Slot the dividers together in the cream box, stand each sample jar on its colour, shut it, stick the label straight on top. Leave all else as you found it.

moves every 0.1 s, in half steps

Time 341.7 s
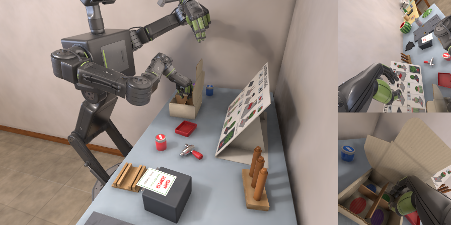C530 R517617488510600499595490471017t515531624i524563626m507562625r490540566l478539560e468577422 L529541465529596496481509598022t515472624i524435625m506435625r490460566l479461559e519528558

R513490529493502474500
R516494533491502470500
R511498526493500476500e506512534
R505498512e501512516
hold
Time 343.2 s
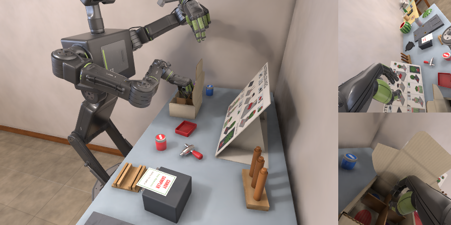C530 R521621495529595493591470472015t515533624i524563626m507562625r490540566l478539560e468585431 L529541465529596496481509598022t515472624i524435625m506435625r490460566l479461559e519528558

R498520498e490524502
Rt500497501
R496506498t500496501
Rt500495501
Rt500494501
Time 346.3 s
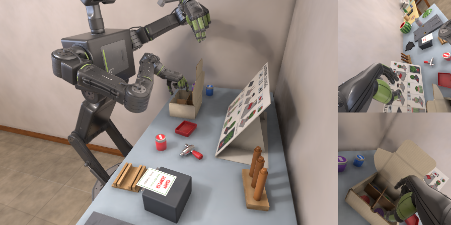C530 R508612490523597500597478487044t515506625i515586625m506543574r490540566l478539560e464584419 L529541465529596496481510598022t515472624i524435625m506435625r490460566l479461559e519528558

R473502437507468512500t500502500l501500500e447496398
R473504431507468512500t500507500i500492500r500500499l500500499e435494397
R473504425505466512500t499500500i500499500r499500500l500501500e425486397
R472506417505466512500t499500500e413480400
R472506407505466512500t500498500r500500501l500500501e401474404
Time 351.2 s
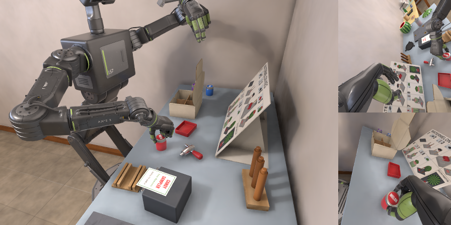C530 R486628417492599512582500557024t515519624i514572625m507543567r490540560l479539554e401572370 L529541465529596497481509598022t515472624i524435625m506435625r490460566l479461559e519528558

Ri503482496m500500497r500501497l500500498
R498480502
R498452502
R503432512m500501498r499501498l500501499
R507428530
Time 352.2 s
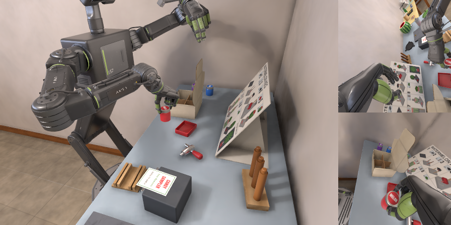C530 R492605441490599511580501560025t515519624i515572625m507545563r490543556l478541551e418566372 L529541465529596497481509598022t515472624i524435625m506435625r490460566l479461559e519528558

R523466601
R521470601500498500500
R521472601
R525478603
R527484603
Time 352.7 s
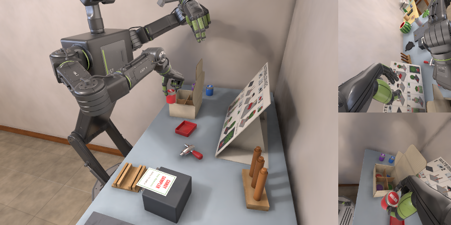C530 R499599468490599511579502561025t515519624i515572625m507545563r490543556l478541551e442562383 L529541465529596497481509598022t515472624i524435625m506435625r490460566l479461559e519528558

R527490603e579484566
R527496601500502498500
R529504601
R533512599500504498500
R536522596502504498500
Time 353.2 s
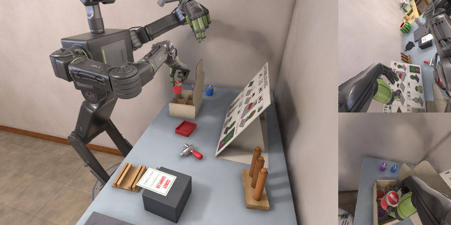C530 R508600496490599511581501559025t515519624i515572625m507545563r490543556l478541551e462560404 L529541465529596497481509598022t515472624i524435625m506435625r490460566l479461559e519528558

R538532590502506496500
R529528567
R511512530
R500500502t503518497
hold
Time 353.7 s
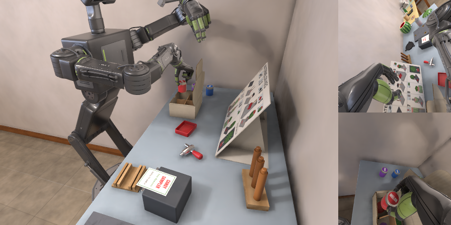C530 R514605507492599511582500557025t515519624i515572625m507545563r490543556l478541551e469564417 L529541465529596496481509598022t515472624i524435625m506435625r490460566l479461559e519528558

hold
hold
hold
hold
R496496496
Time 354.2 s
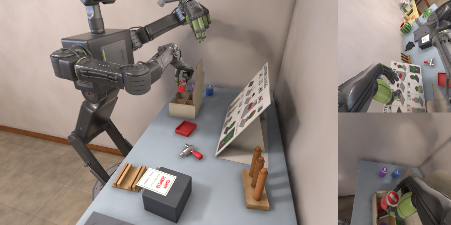C530 R514605507492599512582500557025t516519624i515572625m507545563r490543556l478541551e469564417 L529541465529596496481509598022t515472624i524435625m506435625r490460566l479461559e519528558

R496496496
hold
hold
R498514502500508500500
R500532502500514500500
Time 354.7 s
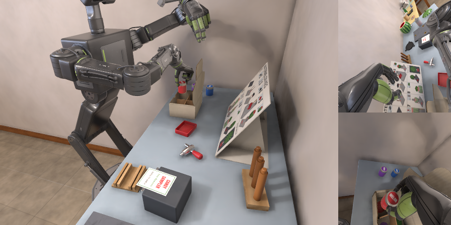C530 R514608507492599512584500554025t516519624i515572625m507545563r490543556l478541551e469564417 L529541465529596496481509598022t515472624i524435625m506435625r490460566l479461559e519528558

R498544502500512500500e500522508
R496548500e498522504
R496550500e496526502
R498548498
R498544498
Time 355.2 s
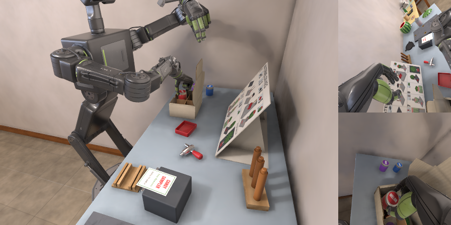C530 R514622507493599512586500551025t516519624i515572625m507545563r490543556l478541551e468571418 L529541465529596496481509598022t515472624i524435625m506435625r490460566l479461559e519528558

R498536500
R496528500t501518496
R496518500e494524502
R498508498
R498500498
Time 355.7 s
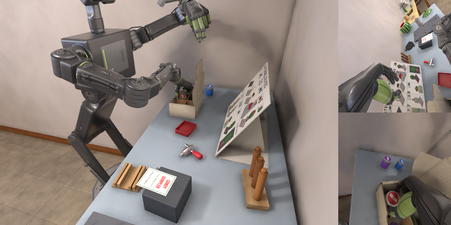C530 R514628507493599512586500551025t515519624i515572625m507545563r490543556l478541551e467577419 L529541465529596496481509598022t515472624i524435625m506435625r490460566l479461559e519528558

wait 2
Lt500501501i500498501
Lt500510502i499488502m499508494
Lt499524502i497474502m499519477
Lt500532499i494469499m499520462
Lt500530497i495474496m502510464
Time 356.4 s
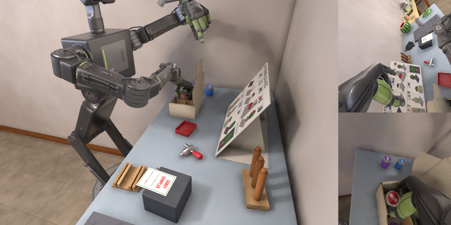C530 R514628507493599512586500551025t515519624i515572625m507545563r490543556l478541551e467577419 L529541465529596496481509598055t515499626i519404627m506456593r490460566l479461559e519528558

Li495486496m501501477
Lm500500488
Li498498499m500501494
hold
Rt500509498i501491498 L499482480498496504500t500484501i499511501
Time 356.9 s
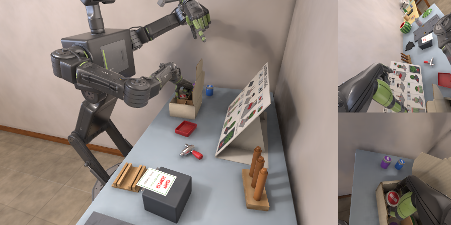C530 R514628507493599512586500551025t515519624i515572625m507545563r490543556l478541551e467577419 L529541465529596496480509598070t515512623i515396624m506457575r490460566l479461559e519528558

Rt499500500i500499500 L504456446495486514500i499512501
Rt500498500i500502500 L517440429493478520500t500486500i500513500
Rt501497500i500504500 L537438436493474520500t500490500i500512500
R496486498t501496500i500504500 L558446459493472520500t500491500m500500499
R498464502t500497500i500503500 L575456483493472518500t500496500i500504500
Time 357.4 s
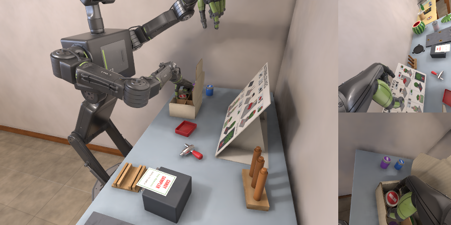C530 R514626507493599512586500551032t516514624i515577625m507545563r490543556l478541551e467577419 L539526450511599495458509590038t515489624i515416625m506457574r490460566l479461559e517520540

R498446502t500499500i500502500m500499504r500499502l500499502 L588470506493470516500t501491500i501508500r500500499
R496442502m500498507r500498506l501498505 L595484522491470516500t500501500i500501500r500500501
R496452500t500501500m500498507r500499504l500499504 L598496534491470514500i500499500m500500501r500500501
Rm500500506r500497504 L596508542493470512500e502504496
R498494498m500501504r500498504l500500502 L572510535496476508500
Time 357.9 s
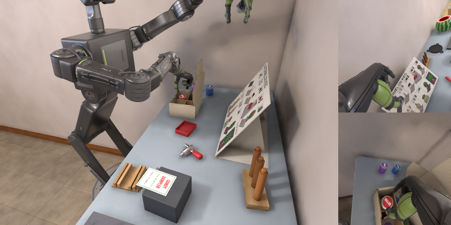C530 R514615508493599512586500551032t516514624i515578625m507543572r490540562l478540556e468571418 L565525458498599489434507575037t515489624i515417625m506457575r490460567l479461559e517520535

R498498498m500501503 L533504517i500499500
Lr500500499
Rr500501502l501500502
hold
Rm500500501
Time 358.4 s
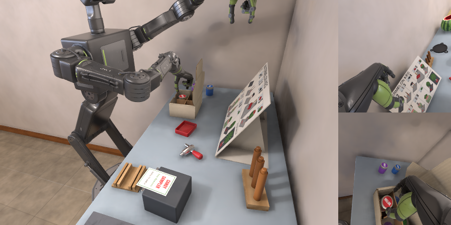C530 R514615507493599512586500551032t516515624i515578625m507544574r490540566l479540559e468571418 L567526459498599489432507573038t515490624i515417625m506457575r490460566l479461559e517520535

Rl500500501
hold
hold
hold
L494496496e503512488
Le507524482
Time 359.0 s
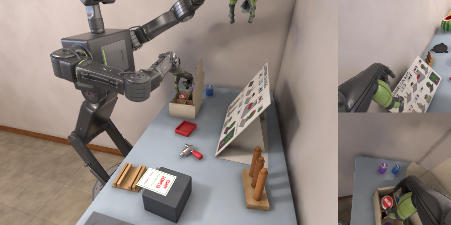C530 R514615508493599512586500551032t516515624i515578625m507544574r490540566l478540559e468571418 L567525459498599489432507573038t515490624i515417625m506457575r490460566l479461559e517521534

Le509530478
L496500500500500500500e509530478
Le507528476
Le505526474
L496496498e503524470
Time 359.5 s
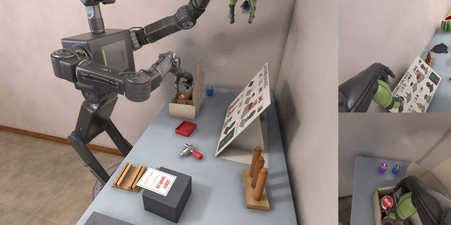C530 R514615507493599512586500551032t516515624i515578625m507544574r490540566l478540559e468571418 L567525459498599488432507573038t515490624i515417625m506457575r490460566l479461559e519529529

Le501520468
L496498498500500500500e499522468
Le497522468
Le495518468
Le494512466
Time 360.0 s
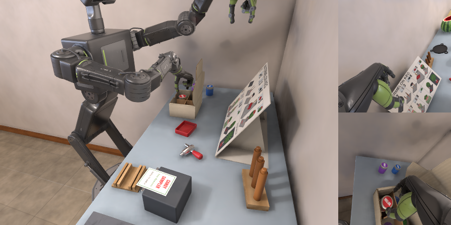C530 R514615507493599512586500551032t516515624i515578625m507544574r490540566l478540559e468571418 L567525459498599488432507573038t515490624i515417625m506457575r490460566l479461559e519534521

Le492512466
hold
hold
hold
L529508527496492502500
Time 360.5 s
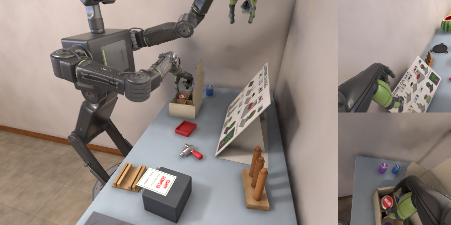C530 R514615507493599512586500551032t516515624i515578625m507544574r490540566l478540559e468571418 L567526459498599488432507573038t515490624i515417625m506457575r490460566l479461559e518536517

L562518551492484504500e514504537
L577530565490478506500
L571534565488478507500
L561542565488478507500
L553550566490476506500
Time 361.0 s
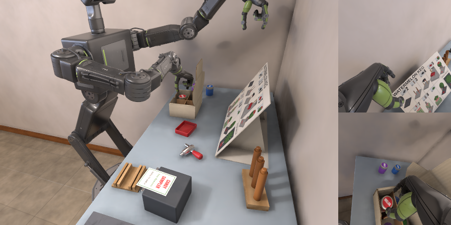C530 R514615508493599512586500551032t516515624i515578625m507544574r490540566l478540559e468571418 L587536477495597478418509557038t515490624i515417625m506457575r490460566l479461559e522541528

L545560562492476506500
L539568560492476506500
L531574559492476506500
L523578557492476506500
L516582553492476506500
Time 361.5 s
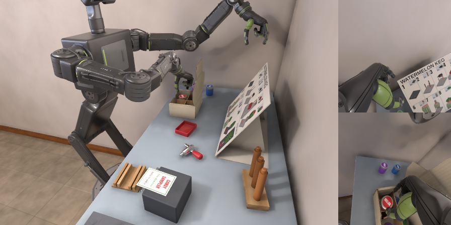C530 R514615508493599512586500551032t516515624i515578625m507544574r490540566l478540559e468571418 L597556493495595469407507536038t515490624i515417625m506457575r490460566l479461559e525559540

L512588549492478506500
L508590544494480504500
L504590540494480504500
L502592538496482504500
L502594538496482504500
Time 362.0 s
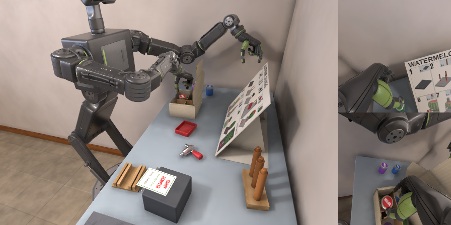C530 R514615507493599512586500551032t516515624i515578625m507544574r490540566l478540559e468571418 L599581504497593464402504518038t515490624i515417625m506457575r490460566l479461559e522580551

L500594536496482504500e474558537
L498594534496484504500
L497594530496484504500
L499596528496484502500
L499596526498484502500
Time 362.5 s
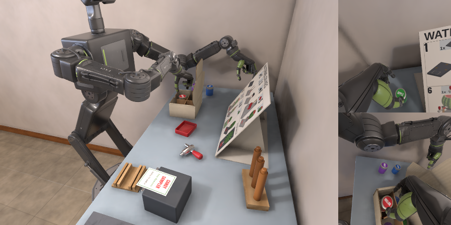C530 R514615508493599512586500551032t516515624i515578625m507544574r490540566l478540559e468571418 L600608513500592460400501502038t515490624i515417625m506457575r490460566l479461559e513596559

L497590526498486502500
L497554514
L496516504500498500500
hold
hold
